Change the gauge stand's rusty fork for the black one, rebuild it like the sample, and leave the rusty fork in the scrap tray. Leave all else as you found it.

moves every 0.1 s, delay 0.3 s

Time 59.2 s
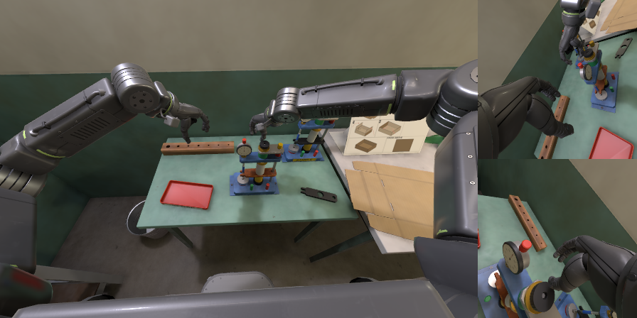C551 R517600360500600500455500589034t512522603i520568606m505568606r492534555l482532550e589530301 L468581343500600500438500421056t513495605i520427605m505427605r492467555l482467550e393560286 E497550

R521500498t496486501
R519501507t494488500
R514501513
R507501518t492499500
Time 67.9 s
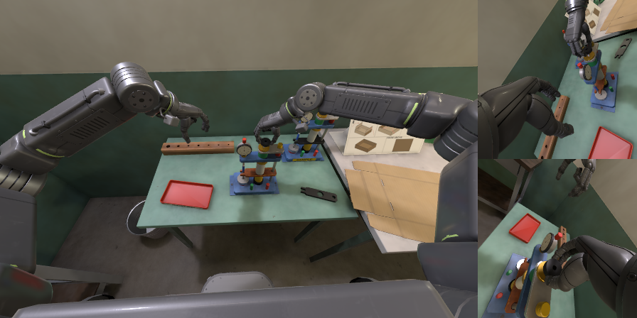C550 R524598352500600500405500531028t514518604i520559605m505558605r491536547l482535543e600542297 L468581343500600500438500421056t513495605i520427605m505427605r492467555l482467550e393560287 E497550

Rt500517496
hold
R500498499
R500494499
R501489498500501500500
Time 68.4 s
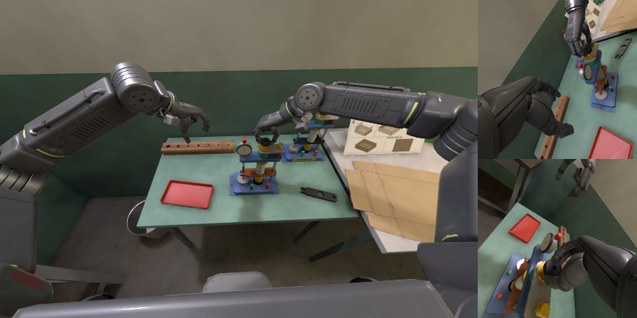C550 R524598352500600500405500531028t513518604i520559605m505558605r491536547l482535543e600542297 L468581343500600500438500421056t513495605i520427605m505427605r492467555l482467550e393560287 E497550

R506484494500504500500
R512483489500508500500
R520489483500514500500
R527497478500519500500
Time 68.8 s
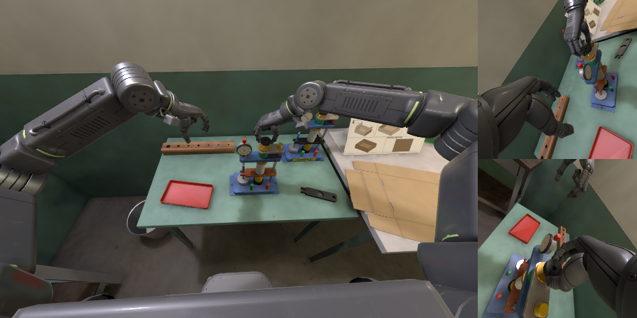C550 R524595352500600500405500532028t513518604i520559605m505558605r491536547l482535543e601541296 L468581343500600500438500421056t513495605i520427605m505427605r492467555l482467550e393560287 E497550

R532504475500522500500
R534507473500523500500e528497466
R534508473500523500500
R533509473500523500500
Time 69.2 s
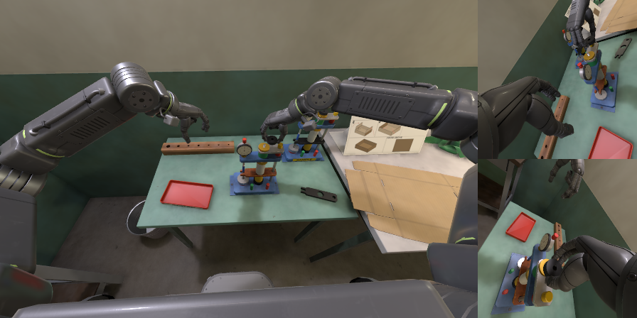C550 R531593347500600500412500547028t513518604i520559605m505558605r491536547l482535543e609538287 L468581343500600500438500421056t513495605i520427605m505427605r492467555l482467550e393560287 E497550

R533515473499523500500
R532523474499523500500
R529537476499521500500
R525550480500517499500
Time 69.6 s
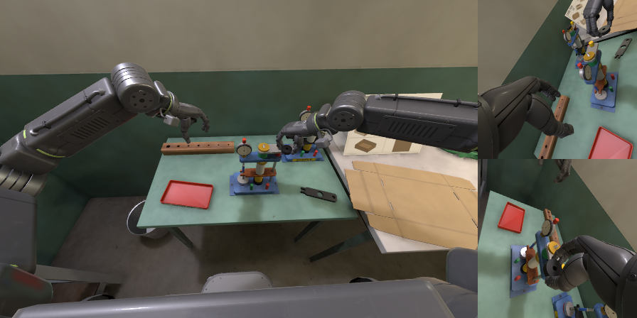C550 R544596337500600500430500572028t513518604i520559605m505558605r491536547l482535543e618540275 L468581343500600500438500421056t513495605i520427605m505427605r492467555l482467550e393560287 E497550

R517559485500512499500
R511563490500508499500
R505564494500505500500
R503565496
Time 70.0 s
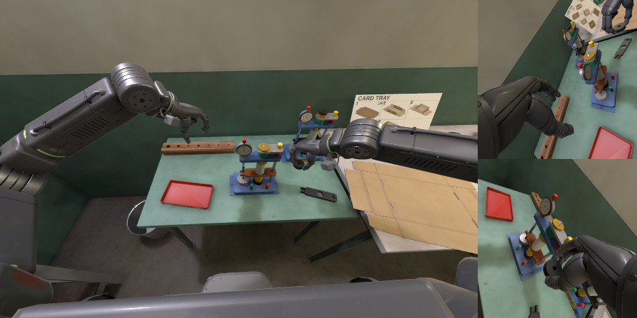C550 R552609331500600500446500584028t513518604i520559605m505558605r491536547l482535543e623548267 L468581343500600500438500421056t513495605i520427605m505427605r492467555l482467550e393560287 E497550

R503566496500502500500
R503566496500502500500
R503565496
R503562496501502500500
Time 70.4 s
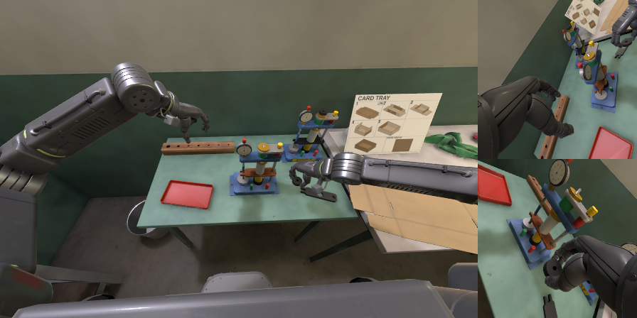C550 R555631329500600499452500587028t513518604i520559605m505558605r491536547l482535543e621555271 L468581343500600500438500421056t513495605i520427605m505427605r492467555l482467550e393560287 E497550

R502556497
R501547497501502500500
R501535498
R501524498
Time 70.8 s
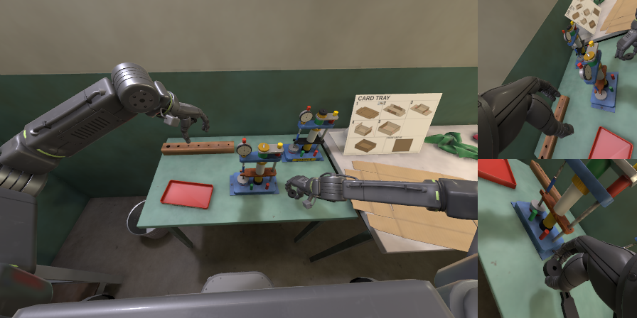C550 R556653328499600499453500589028t513518604i520559605m505558605r491536547l482535543e617566275 L468581343500600500438500421056t513495605i520427605m505427605r492467555l482467550e393560287 E497550

R501515499
R500510499
Rt502518496m500492498
R499503500
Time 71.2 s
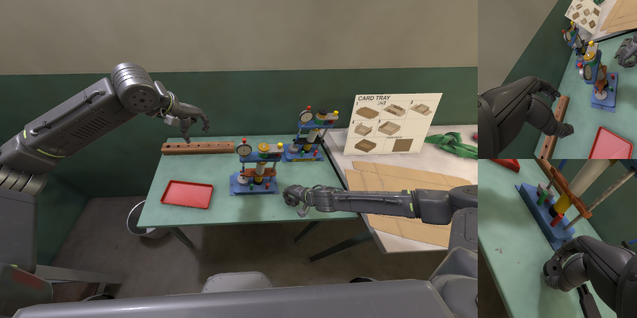C550 R556666327499600500455500589028t513518604i520559605m505558605r491536547l482535543e615573276 L468581343500600500438500421056t513495605i520427605m505427605r492467555l482467550e393560287 E497550

hold
hold
hold
hold
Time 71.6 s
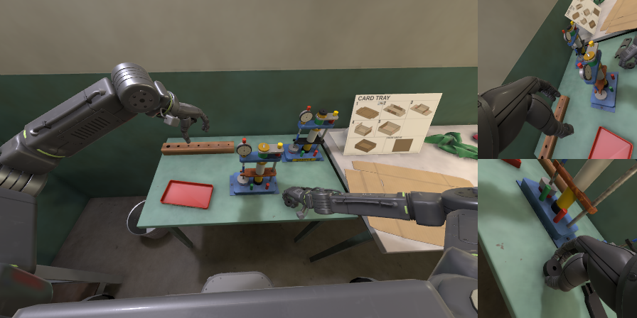C550 R556668327500600500455500589028t513518604i520559605m505558605r491536547l482535543e614574276 L468581343500600500438500421056t513495605i520427605m505427605r492467555l482467550e393560287 E497550

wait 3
Rt501512497i499493498m500495498
Rt500503500i500498500m500499500
Rt500499500i500501500m500501500
Rt500499500i500502500m500501500
Rt500499500i500502500m500502500
Rt500498500i500502500m500503500
